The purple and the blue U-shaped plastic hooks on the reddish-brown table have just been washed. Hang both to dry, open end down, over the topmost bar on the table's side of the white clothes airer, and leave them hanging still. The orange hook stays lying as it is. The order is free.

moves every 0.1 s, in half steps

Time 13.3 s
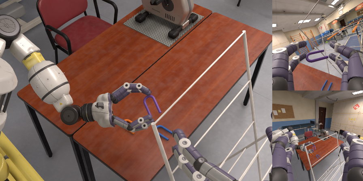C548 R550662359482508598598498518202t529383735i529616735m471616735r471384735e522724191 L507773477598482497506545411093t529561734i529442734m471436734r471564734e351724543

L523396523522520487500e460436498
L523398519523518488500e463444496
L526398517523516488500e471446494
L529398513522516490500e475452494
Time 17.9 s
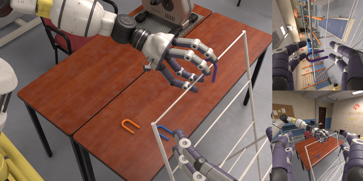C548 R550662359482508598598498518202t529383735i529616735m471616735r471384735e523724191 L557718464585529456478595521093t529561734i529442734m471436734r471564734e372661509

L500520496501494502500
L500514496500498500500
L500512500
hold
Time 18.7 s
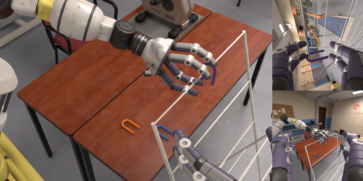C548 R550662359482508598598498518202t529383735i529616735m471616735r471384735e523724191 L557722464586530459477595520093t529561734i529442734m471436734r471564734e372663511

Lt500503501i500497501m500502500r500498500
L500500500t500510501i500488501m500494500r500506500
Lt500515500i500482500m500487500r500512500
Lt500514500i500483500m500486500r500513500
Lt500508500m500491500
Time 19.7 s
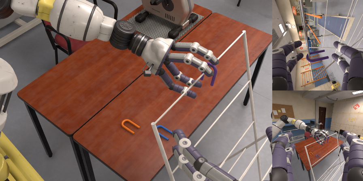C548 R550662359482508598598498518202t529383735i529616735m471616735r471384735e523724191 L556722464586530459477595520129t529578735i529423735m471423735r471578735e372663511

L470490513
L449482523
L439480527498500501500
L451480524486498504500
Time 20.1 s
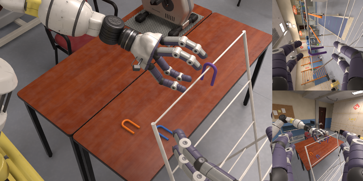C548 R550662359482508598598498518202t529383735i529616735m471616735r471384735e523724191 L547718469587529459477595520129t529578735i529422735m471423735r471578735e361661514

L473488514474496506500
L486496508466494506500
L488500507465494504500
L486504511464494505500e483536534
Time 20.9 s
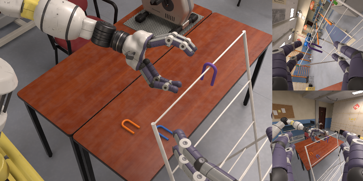C548 R550662359482508598598498518202t529383735i529616735m471616735r471384735e523724191 L539719474589516456468588466129t529578735i529422735m471423735r471578735e352673526

L486522515464496505500
L486524515465498504500
L486528515465498504500
L485534518464498505500
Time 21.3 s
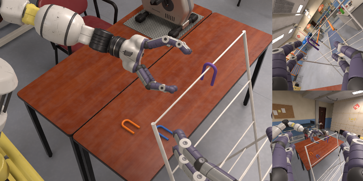C548 R550662359482508598598498518202t529383735i529616735m471616735r471384735e523724191 L536724477589508456465574443129t529578735i529422735m471423735r471578735e348685533

L484538516464498505500
L485544518465496504500
L485548518465496504500
L484554521464496505500e486568524
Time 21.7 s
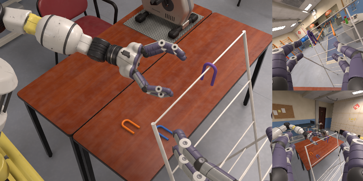C548 R550662359482508598598498518202t529383735i529616735m471616735r471384735e523724191 L532733482591501458464553424129t529578735i529422735m471423735r471578735e345700539

L483558519464496505500
L483566519466494506500
L484574521466492506500
L484578521468490505500e486582515
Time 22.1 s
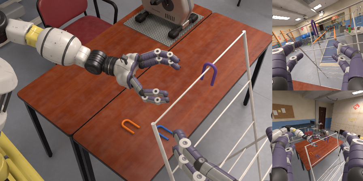C548 R550662359482508598598498518202t529383735i529616735m471616735r471384735e522723191 L529748486593496463466529411129t529578735i529422735m471423735r471578735e341717544

L484578516470490504500
L487574513474490504500
L490572511480488505500
L490572511484486505500e501536502
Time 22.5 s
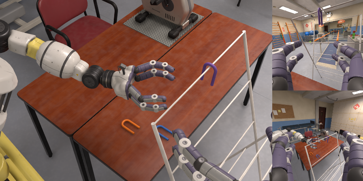C548 R550662359482508598598498518202t529383735i529616735m471616735r471384735e522724191 L527764490596494473473511404129t529578735i529422735m471423735r471578735e339731546

L489570509484486505500e503524501
L490572506486486504500e509522499
L492578507487482505500
L494584506488480507500
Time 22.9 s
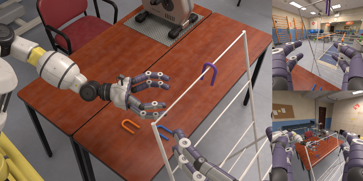C548 R550662359482508598598498518202t529383735i529616735m471616735r471384735e523724191 L525780492599495485485499401129t529578735i529422735m471422735r471578735e341737546

L495584503491478508500
L492590502492474510500e543512493
L496590500494470510500
L498592497496468514500
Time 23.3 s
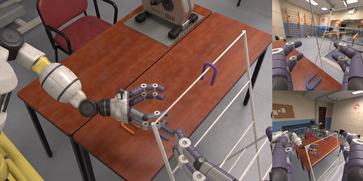C548 R550662359482508598598498518202t529383735i529616735m471616735r471384735e523724191 L523800494600501505505494400129t529578735i529422735m471422734r471578735e349742544

L500592496498468515500
L501590495499468517500
L505590492501466518500e593532468
L509586492501466518500e597530464
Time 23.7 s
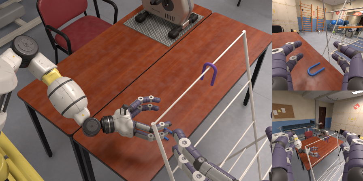C548 R550662359482509598598498518202t529383735i529616735m471616735r471384735e523724191 L523820494595512528528496404130t529578735i529422735m471422734r471578735e365749539

L512580493500466519500
L513574495500468519500
L513564495499474517500
L512548497497482511500
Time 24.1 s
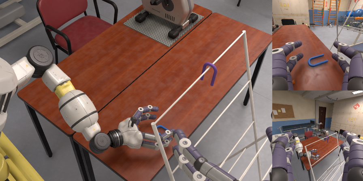C548 R550662359482509598598498518202t529383735i529616735m471616735r471384735e523724191 L525837494585523547548500412130t529578735i529422735m471422734r471578735e382758531

L511538498497488506500
L507522500498494504500
L504510502
hold
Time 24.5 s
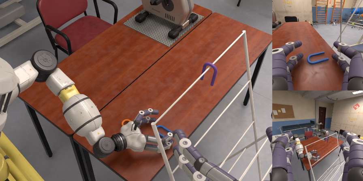C548 R550662359482508598598498518202t529383735i529616735m471616735r471384735e523724191 L526842495583526550552500414130t529578735i529422735m471422734r471578735e386762527

hold
hold
hold
L500500500
L502504499500498500500
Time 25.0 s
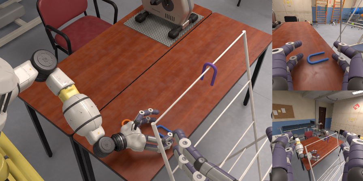C548 R550662359482508598598498518202t529383735i529616735m471616735r471384735e523724191 L526841495583526550552500414130t529578735i529422735m471422734r471578735e386761527

L502508496
L504510495
L502510496
L502510499
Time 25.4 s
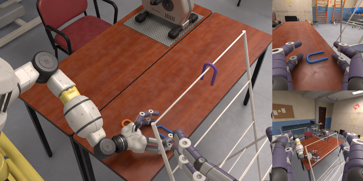C548 R550662359482508598598498518202t529383735i529616735m471616735r471384735e523724191 L527843494582526551552500415130t529578735i529422735m471422734r471578735e388763526

L500510500
L500510500
L500510500
L500510500
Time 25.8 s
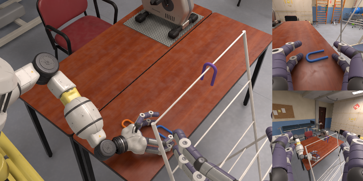C548 R550662359482508598598498518202t529383735i529616735m471616735r471384735e523724191 L527845494582526551552500415130t529578735i529422735m471422734r471578735e388765526

L498510501
L500500500
hold
L500500500
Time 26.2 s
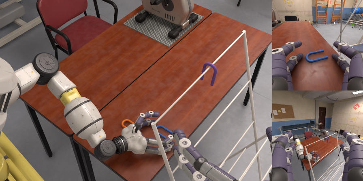C548 R550662359482508598598498518202t529383735i529616735m471616735r471384735e522724191 L527845494582526551552500415130t529578735i529422735m471422734r471578735e388765526

hold
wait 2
L497502499502500499500t500492500i500507500m500507500r500493500
L496504500502500496500t500488500i500512500m500512500r500488500
L496504500t500489500i500512500m500512500r500488500
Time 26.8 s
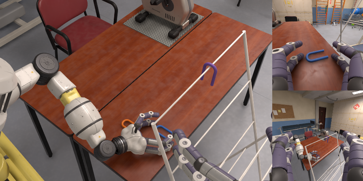C548 R550662359482508598598498518202t529383735i529616735m471616735r471384735e523724191 L527846494583525551552500415118t529571735i529428735m471427734r471573734e388765526

L498502501501502497500t500490500i500512500m500512500r500488500
Lt500489500i500512500m500512500r500488500
L498504501502500499500t500500499i500501500m500501500r500499500
Lt500500499i500502500m500505500r500496500
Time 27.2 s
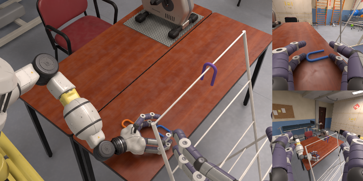C548 R550662359482508598598498518202t529383735i529616735m471616735r471384735e523724191 L526846494583523550552500414093t529559735i529441735m471436735r471564735e387766526

L499502498t500501499i500502499m500506499r500494499
Lt500495500i500507499m500509499r500491499
Lt500496500
hold
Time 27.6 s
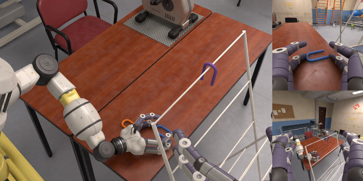C548 R550662359482508598598498518202t529383735i529616735m471616735r471384735e523724191 L526846494583523551552500415088t529558734i529444734m471437734r471564734e387766526

L500496500i500501500
L500484500503502501500
L498462501504506500500
L497442502509510499500
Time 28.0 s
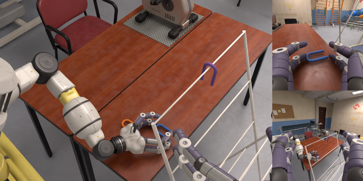C548 R550662359482508598598498518202t529383735i529616735m471616735r471384735e523724191 L526842494584522549550502414087t529558734i529445734m471437734r471564734e386763527

L492422502515516498500
L489404504521522497500
L487394505524526493500
L486396504524526493500
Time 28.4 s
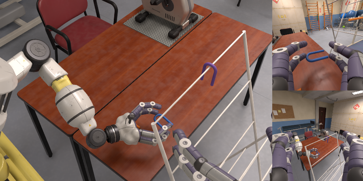C548 R550662359482508598598498518202t529383735i529616735m471616735r471384735e522724191 L524822494591513539537513408087t529558734i529445734m471437734r471564734e378748534

L488398503525526492500
L487396501527526491500e444420524
L487400501526526489500e446426518
L488396500526526489500
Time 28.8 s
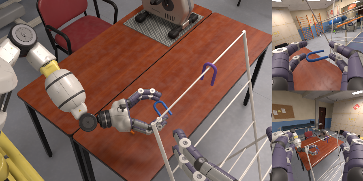C548 R550662359482508598598498518202t529383735i529616735m471616735r471384735e522723191 L521799493598501521520530407087t529558734i529445734m471437734r471564734e367731539

L490402499526526489500
L492394498527526486500
L492396495525524487500e440446508
L494394494525524487500e448446503
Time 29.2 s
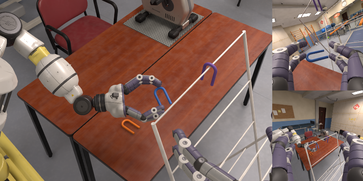C548 R550662359482508598598497518202t529383735i529616735m471616735r471384735e523724191 L519776491600490502506547412087t529558734i529445734m471437734r471564734e353718542

L498392492527524486500e452448501
L499388491527522486500e455452499
L499394487525520487500e459454497
L502390485525520487500e466456494
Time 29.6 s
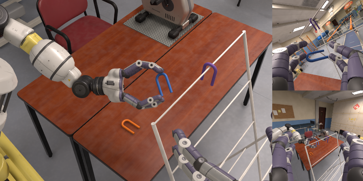C548 R550662359482508598598497518202t529383735i529616735m471616735r471384735e523724191 L518753488597483483498563422087t529558734i529445734m471437734r471564734e344706541

L508390482526520489500e467478499
L509390481526520489500e468488500
L510394478527518491500e478472494
L514392473527518491500e495450484
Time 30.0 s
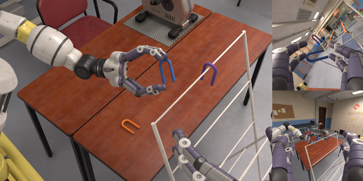C548 R550662360482508598598498518202t529383735i529616735m471616735r471384735e523724191 L520730483592482466492577437087t529558734i529445734m471437734r471564734e337700541

L520390467530516492500e509434476
L523400463529516494500e518422468
L526402461530516496500e526410457
L530404457533514497500e532398444
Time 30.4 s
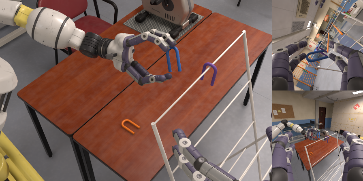C548 R550662359482508598598497518202t529383735i529616735m471616735r471384735e523724191 L524708475586487451489590457087t529558734i529445734m471437734r471564734e341683533

L534414452534512498500e537398436
L536426451535512500500e536418444
L536442455534510503500
L537452460534510503500
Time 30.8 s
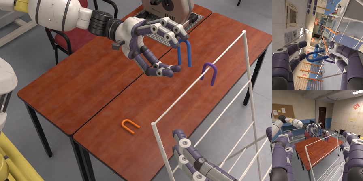C548 R550662359482508598598498518202t529383735i529616735m471616735r471384735e522723191 L531692464580501440486598484087t529558734i529445734m471437734r471564734e350662519

L537466457534510503500e545438434
L540480458535510505500e547448435
L535498468531508505500
L528504472528508504500
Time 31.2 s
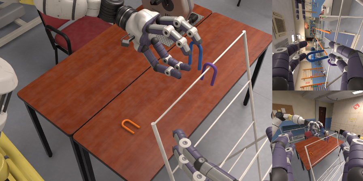C548 R550662359482508598598498518202t529383735i529616735m471616735r471384735e523724191 L539689455574520436483598511087t529558734i529445734m471437734r471564734e360649503

L520510479523506503500
L514514489515504502500
L509510495509504499500
L505506497504502500500
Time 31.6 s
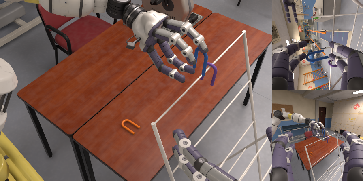C548 R550662359482508598598498518202t529383735i529616735m471616735r471384735e523724191 L542691452571530436482595524087t529558734i529445734m471437734r471564734e367646496

hold
hold
hold
hold
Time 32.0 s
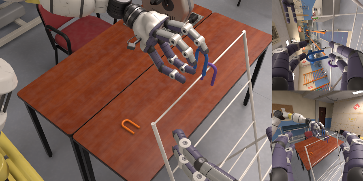C548 R550662359482508598598498518202t529383735i529616735m471616735r471384735e523724191 L542692451571530436482595525087t529558734i529445734m471437734r471564734e367645495

hold
hold
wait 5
L498512501
L497528499
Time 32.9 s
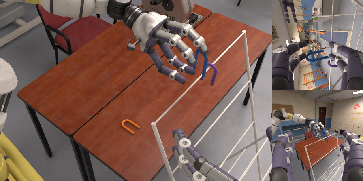C548 R550662359482508598598498518202t529383735i529616735m471616735r471384735e523724191 L542694451571530436482595525087t529558734i529445734m471437734r471564734e367646496

L497548499
L500558500
L499564498500496500500
L501562495500490500500
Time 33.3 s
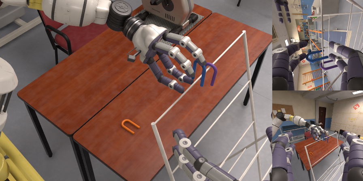C548 R550662359482508598598498518202t529383735i529616735m471616735r471384735e522724191 L542706451572530438482595525087t529558734i529445734m471437734r471564734e367650501

L499546491500484500500e486508515
L499538491502482499500e483502510
L500530493502482499500e484504512
L503528494501484502500e490512518
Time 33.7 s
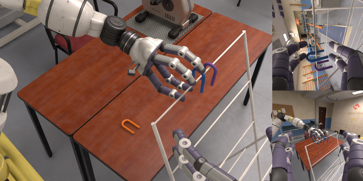C548 R550662359482508598598498518202t529383735i529616735m471616735r471384735e523724191 L543714450580529448480595523087t529558734i529445734m471437734r471564734e364653505

L501528495501486502500e493516520
L500526493500488500500
L500522496500492500500
L500520500500496500500
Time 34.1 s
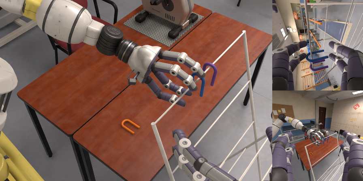C548 R550662359482508598598498518202t529383735i529616735m471616735r471384735e522723191 L543720449584530454478595521087t529558734i529445734m471437734r471564734e363658511

L500516500
L499510498
hold
hold
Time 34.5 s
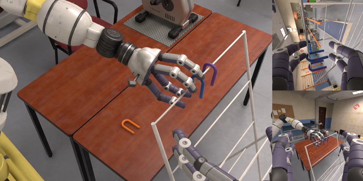C548 R550662359482508598598498518202t529383735i529616735m471616735r471384735e522723191 L543722449584530454478595521087t529558734i529445734m471437734r471564734e363661513

L502500499
hold
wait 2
Lt500501501i500499501m500507500r500493500
Lt500507501i500492501m500500501r500499500
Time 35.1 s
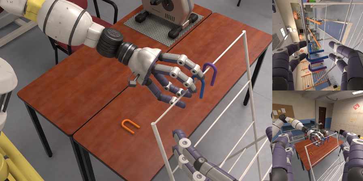C548 R550662359482508598598498518202t529383735i529616735m471616735r471384735e522723191 L543722449584530454478595521087t529558734i529445734m471437734r471564734e363661513

Lt500516501i500482501m500490501r500509501
Lt500518500i500479500m500486500r500513500
Lm500487500r500514500
Lm500493499r500507499
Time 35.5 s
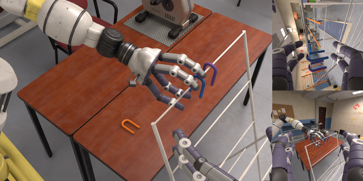C548 R550662359482508598598498518202t529383735i529616735m471616735r471384735e522723191 L543722449584530454478595521125t529576735i529425735m471425735r471575735e363661513

hold
hold
hold
hold
